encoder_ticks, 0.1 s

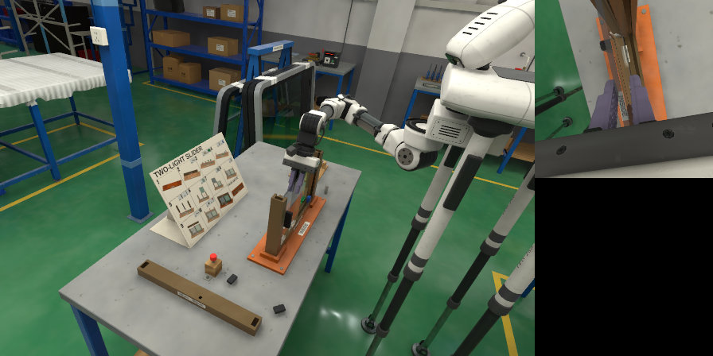R joints 34 97 -80 126 -79 75 1, 570 265 241, -1 34 -94, 100 3 0, 16. Torso joints 687. Base. Camera 302 1083 804, 35 -77 -53, -88 -46 9
2434,3150,1143,3479,1149,2897,2063,16,687,0,0,2048

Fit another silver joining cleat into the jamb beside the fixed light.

2434,3156,1156,3475,1162,2904,2062,16,687,0,0,2048
